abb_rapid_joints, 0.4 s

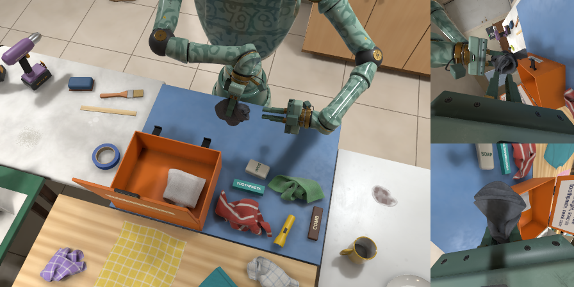R joints 80 2 -94 100 89 -126 53, 442 38 221, 54 -14 -83, 84 0 54, 21. L joints 35 52 -45 91 164 -74 162, 438 166 251, 1 -99 -12, 58 11 -81, 15. Torso joints 411. Base. Camera 1177 200 1368, -46 -14 -88, -25 97 -2
T_ROB_R: MoveAbsJ [79.8,1.6,-94.1,100.0,88.7,-126.3,53.5], vmax, fine, tool0;
T_ROB_R: g_MoveTo 21.0;
T_ROB_L: MoveAbsJ [34.9,52.1,-44.7,90.5,163.7,-74.1,162.1], vmax, fine, tool0;
T_ROB_L: g_MoveTo 15.0;
Set_torso [410.5];
Set_base [0.0,0.0,0.0];

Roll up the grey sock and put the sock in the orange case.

T_ROB_R: MoveAbsJ [80.6,4.6,-93.7,102.4,91.2,-126.6,53.1], vmax, fine, tool0;
T_ROB_R: g_MoveTo 18.5;
T_ROB_L: MoveAbsJ [35.7,53.2,-44.2,91.7,160.2,-75.0,158.7], vmax, fine, tool0;
T_ROB_L: g_MoveTo 18.0;
Set_base [-0.2,-0.1,0.0];
